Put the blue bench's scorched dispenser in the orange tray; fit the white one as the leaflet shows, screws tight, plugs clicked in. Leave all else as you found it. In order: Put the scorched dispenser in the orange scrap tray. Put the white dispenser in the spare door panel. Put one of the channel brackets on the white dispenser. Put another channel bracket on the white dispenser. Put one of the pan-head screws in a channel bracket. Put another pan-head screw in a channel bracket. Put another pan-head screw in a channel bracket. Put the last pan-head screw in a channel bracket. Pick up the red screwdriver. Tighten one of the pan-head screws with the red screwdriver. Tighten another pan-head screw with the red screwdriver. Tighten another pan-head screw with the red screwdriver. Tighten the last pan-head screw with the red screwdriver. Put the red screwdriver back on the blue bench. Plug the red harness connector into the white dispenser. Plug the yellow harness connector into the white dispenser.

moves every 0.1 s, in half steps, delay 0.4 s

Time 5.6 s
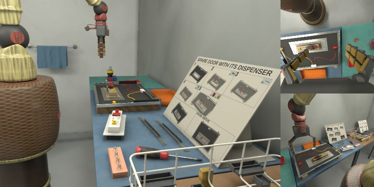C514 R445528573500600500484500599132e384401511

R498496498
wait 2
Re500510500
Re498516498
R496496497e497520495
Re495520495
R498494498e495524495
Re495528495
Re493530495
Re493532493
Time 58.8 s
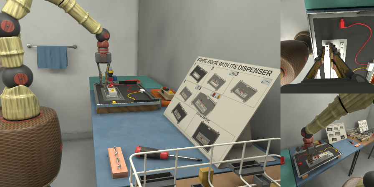C514 R449566565500600501597499524015e381444505

hold
hold
R498502498
R498510500
R498514500
R500512498
R498510498
R498510498
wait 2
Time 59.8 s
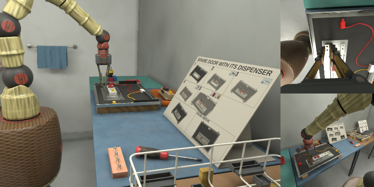C514 R449568566500600501597500524015e382445506

hold
hold
R498500498
R498502498
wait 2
R498504498500500502510
R498504498500500500505
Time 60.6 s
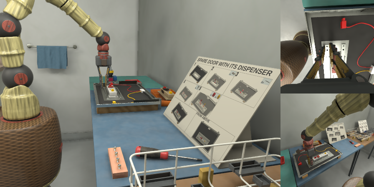C514 R449571566500600500597499524015e383445507

R498504498500500500500
hold
hold
R496502497
R494490497
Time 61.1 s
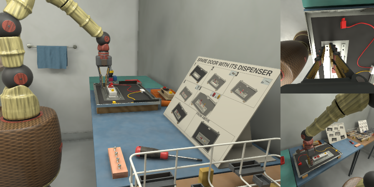C514 R450571566500600500597500524017e383445507

R496466497
R498444498
R498434498
R497450495
R498474498
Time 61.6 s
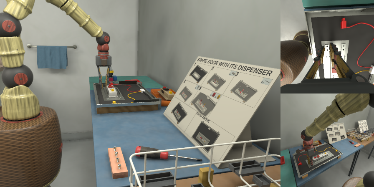C514 R449570566500600500597500524020e383445507

hold
hold
hold
R501476484500500500497
R505458466
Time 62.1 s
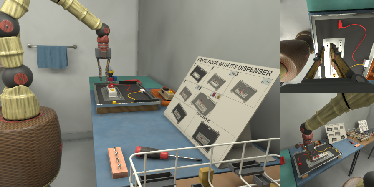C514 R449559565500600501597500524020e379443504

R513460431
R519482402
R523494384
R525498381
R523498380
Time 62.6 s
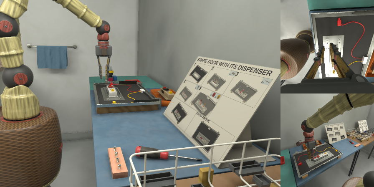C514 R450554561500600501597500524018e377442502

R523498380
R523498380
R523498380
R523498380
R523498380
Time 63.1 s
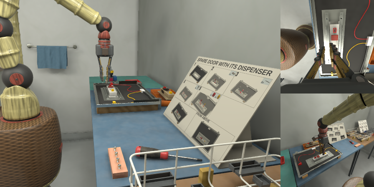C514 R456553533500600502597500524017e371441493

R525498381
R525498381
R523498380
R523498380
R523498380
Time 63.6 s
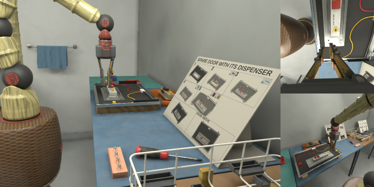C514 R463553503500600502597500524017e369441490

R525498381
R525498381
R525498381
R523500382
R523500382
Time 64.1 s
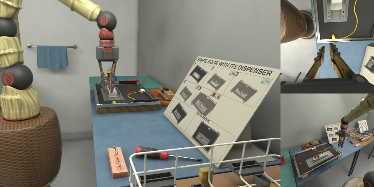C514 R469553473500600502597500524017e375441487

R523500382
R525498383
R525500383
R525502383496498499500
R523510384
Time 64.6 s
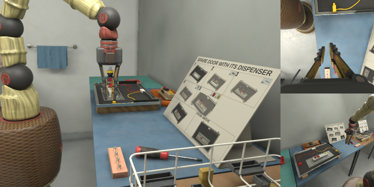C514 R476553443500600502597500524017e386443480

R523516384
R524522387
R524526387
R524528388
R522528388
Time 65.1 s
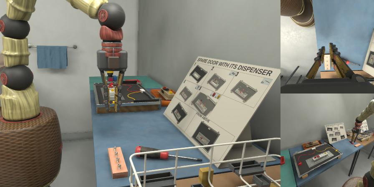C514 R482555414500600501597500524017e398448467

R524528388
R521530392
R519538414
R514540440
R506528471
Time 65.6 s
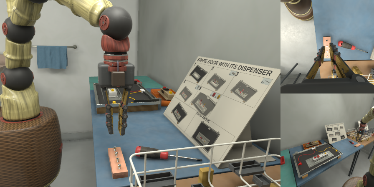C514 R488562384500600501597500524017e410459449

hold
hold
hold
hold
hold
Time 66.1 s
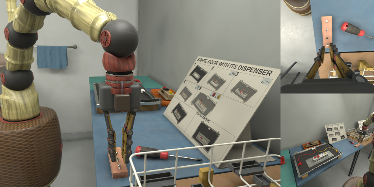C514 R492570368500600501597500524017e418470436

hold
R497496504
hold
hold
hold
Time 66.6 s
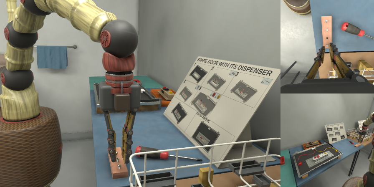C514 R492570368500600500597500525017e418470436

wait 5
R500506502
R500516502500502500500
R498522502
R498518502
R498514502
R498512502
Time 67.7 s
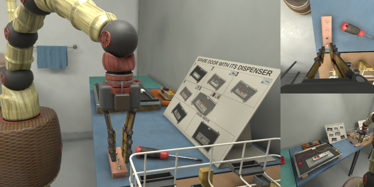C514 R492571368500600500597500525017e418470436

R498512502
R498512502
R498506502
hold
hold
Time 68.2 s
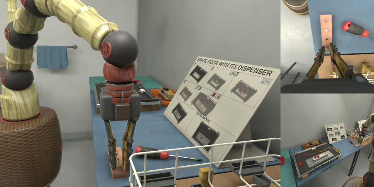C514 R492576368500600500597500524017e419472435

R498498502
R498494502
hold
hold
hold
R498494502
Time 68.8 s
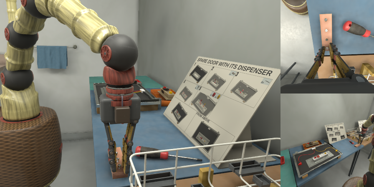C514 R492578368500600500597500524017e420473435

R498494502
R496492501
hold
hold
hold
R498496502500500500483
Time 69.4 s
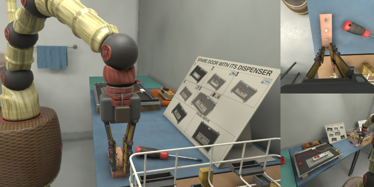C514 R492577368500600500597500524017e420472435

hold
hold
hold
hold
hold
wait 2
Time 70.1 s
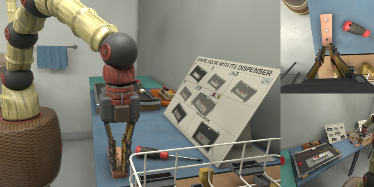C514 R492577368500600500597500524011e419472435

hold
hold
hold
hold
hold
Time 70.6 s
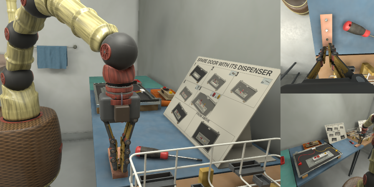C514 R492577368500600500597500524007e419472435

hold
R497478506
R497458514498494500500
R493446547498480500500
R486450585500464500500
R483454609500454500500
R482454613502450502500
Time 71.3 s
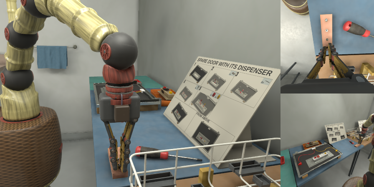C514 R492576368500600500597500524007e419472435

R483456609502450502500
R483458609502450502500
R483458609502450502500
R484458611502450502500
R484464613502450500500
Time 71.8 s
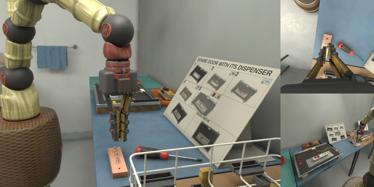C514 R489564388500600499585500552007e411459450

R484474615500450500500
R481484617500448500500
R481492619502448502500
R483496619502448502500
R483496617502448500500
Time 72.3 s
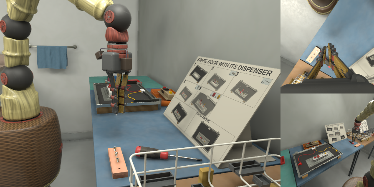C514 R485555416500600498555502583007e401449466

R483496617502448500500
R483496619502448500500
R483498619500448500500
R483498619500448500500
R483498617502448500500
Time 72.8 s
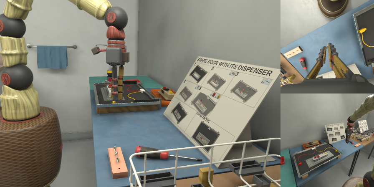C514 R481553446500600497513503599007e390444479

R483498617502448500500
R483498617502448500500
R483496617502448500500
R483496617502448500500
R483498617502448500500
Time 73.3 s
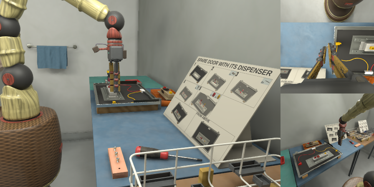C514 R477553476501600496467504594007e381442487

R483498617502448500500
R485498617502448500500
R486496615502448500500
R486498615504448501500
R484498615504448501500
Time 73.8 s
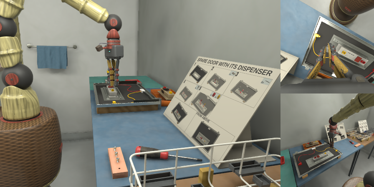C514 R473553505503600496429505570007e377441492

R484496615502448498500
R483496617502448498500
R483498617502446500500
R485502617502446500500
R485510609502450500500
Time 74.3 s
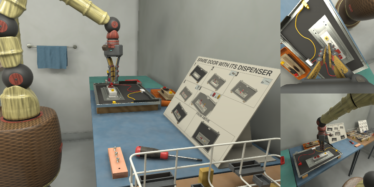C514 R469553535504600498405504531007e379442497

R489532575502464500500
R493550535504478501500
R498542508
R500516498502498498500
hold
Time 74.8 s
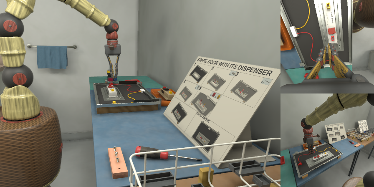C514 R465554565505600499401505486007e385444507

hold
hold
hold
hold
R501500496
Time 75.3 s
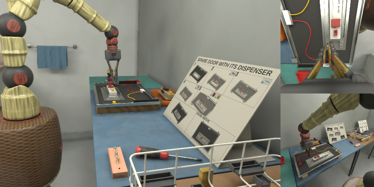C514 R465561570505600501403505476007e388446510

hold
R499498496
hold
hold
hold
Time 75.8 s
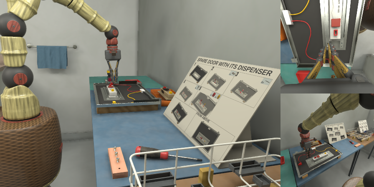C514 R465562570505600501403505476007e388446510

hold
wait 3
R499506496
R499516494
R499520494
R499514496
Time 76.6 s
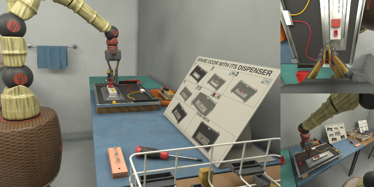C514 R465562569505600501403505476007e388446510

R498508498
R498504498
R498504498
R498504498
R498502498
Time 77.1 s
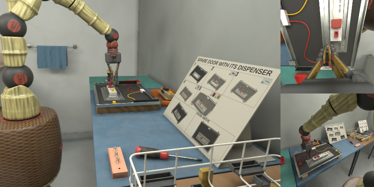C514 R465566569505600501403505476007e389447511

R498500498
R498504498
R498508498
hold
hold
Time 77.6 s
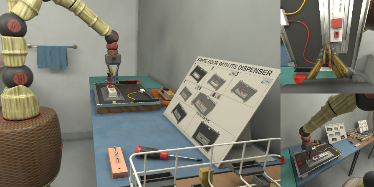C514 R465568569505600501403505476007e390447511

hold
R498496498500500500511
hold
hold
hold
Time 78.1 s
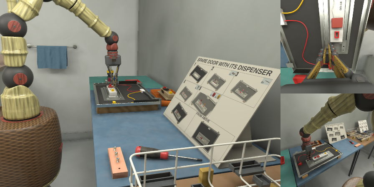C514 R465570569505600501403505477007e391448512

hold
hold
R498492498
R498476498
R499456496
R501428484
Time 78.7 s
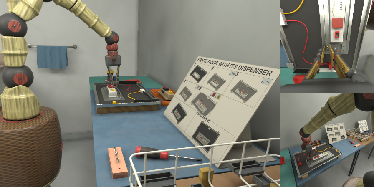C514 R465570569505600501403505477018e391448512

R503414464
R508434428
R510470398500500502500
R511494380
R514500378498500502500
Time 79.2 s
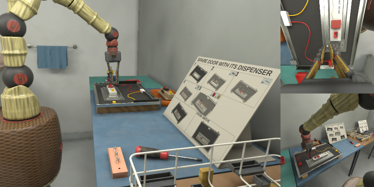C514 R465562568505600501403505476018e388446509

R513498380
R511500380
R511498380498500502500
R512500378
R512500378
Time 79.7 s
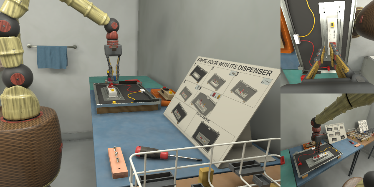C514 R468553544504600502403504476018e380442498

R512500378
R511498380
R512498378496500501500
R512498378
R514500378
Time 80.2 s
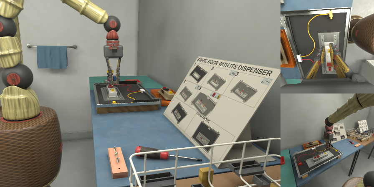C514 R472554514503600502403504476018e376441492

R513500380
R513500380498500502500
R512500378
R512500378
R511500380
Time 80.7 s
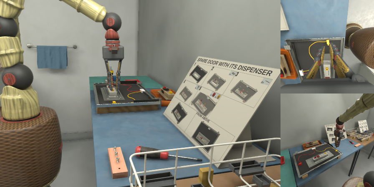C514 R475553484503600502403503476018e378441488

R511500380
R511506380
R513512382498500502500
R512520384
R512528386
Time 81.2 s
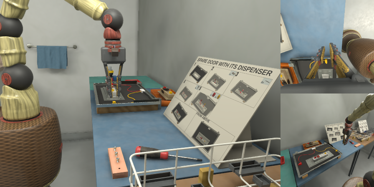C514 R479553454502600502403502476018e386443481

R510532386
R510532388496500501500
R510532388
R511534392
R507540412
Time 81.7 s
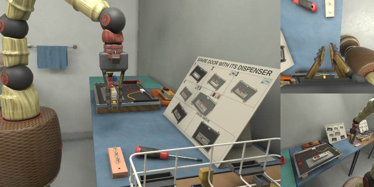C514 R482557424501600502403501476018e397447469

R504544440
R501530472
R500510492
hold
R498498502
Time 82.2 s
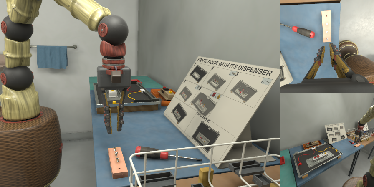C514 R485566397500600501403500476018e408456454

hold
hold
R497498504
hold
hold
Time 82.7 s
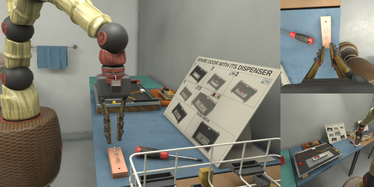C514 R485570393500600500403500476018e410458452

hold
hold
hold
hold
hold
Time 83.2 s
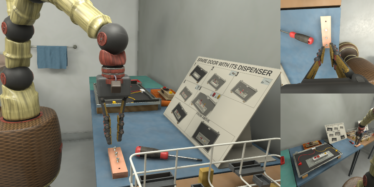C514 R485570393500600500403500476018e410458452

hold
R499504504
R501514504
R501520504
R500518502
R498514502
R498510502
R498508502
R498504502
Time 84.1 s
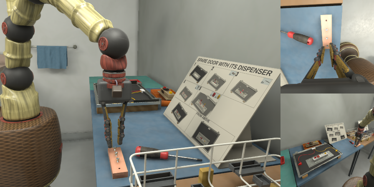C514 R486574393500600500403500476018e411459451

hold
hold
R498496502
hold
hold
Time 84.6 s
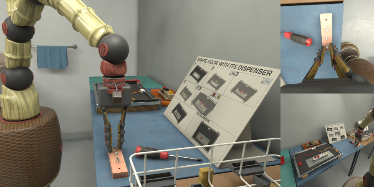C514 R486577393500600500403500476018e412460450

hold
hold
R498494502
hold
hold
hold
R498496502500500500482
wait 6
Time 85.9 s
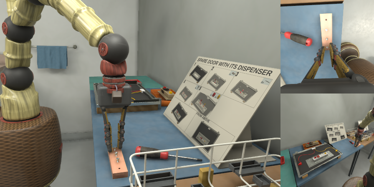C514 R486577393500600500403500476018e412460450

hold
hold
hold
hold
hold
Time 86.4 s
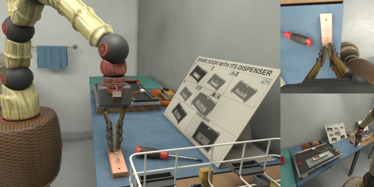C514 R486577393500600500403500476008e412460450

hold
hold
hold
hold
R497478504
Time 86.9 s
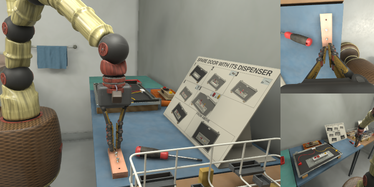C514 R486577393500600500403500476007e412460450

R496460511
R489450545
R480454582
R476456603
R475458607
R475462607
R475462605
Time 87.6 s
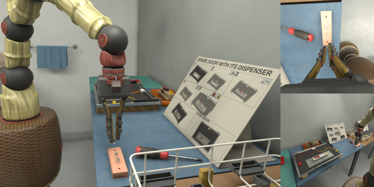C514 R485570399500600500403500476007e409457454

R475462607
R477462608
R477460608
R477460608
R475462607
